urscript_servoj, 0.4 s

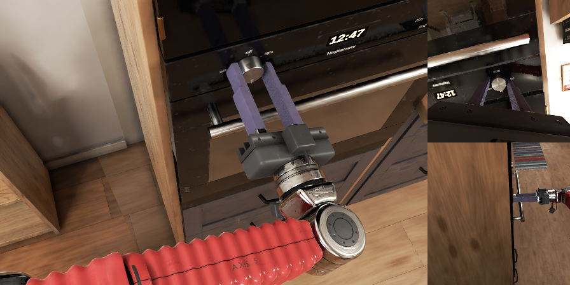R joints 45 14 98 -90 -89 90, 577 -174 1287, 71 71 0, -66 66 37, 50. Camera 169 -297 1889, 41 18 -89, 44 -90 2
servoj([0.7777, 0.2440, 1.7095, -1.5687, -1.5610, 1.5717])
rq_move(156)

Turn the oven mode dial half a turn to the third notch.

servoj([0.7931, 0.2524, 1.7003, -1.5776, -1.5864, 1.5707])
rq_move(106)
